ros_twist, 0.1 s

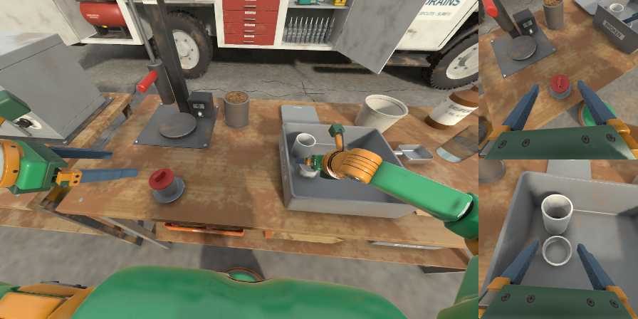R 470 -209 67, 64 0 -77, 1 -100 1, 80. L 310 286 215, 59 -28 -76, -44 -90 -1, 80. Camera 127 7 492, 61 5 -79, 8 -100 0

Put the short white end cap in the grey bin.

right_twist: {linear: {x: -0.061, y: 0.001, z: 0.187}, angular: {x: 0.00, y: 0.00, z: 0.00}}
right_gripper: {position: 0.080}
left_twist: {linear: {x: 0.000, y: 0.000, z: 0.000}, angular: {x: 0.00, y: 0.00, z: 0.00}}
left_gripper: {position: 0.080}
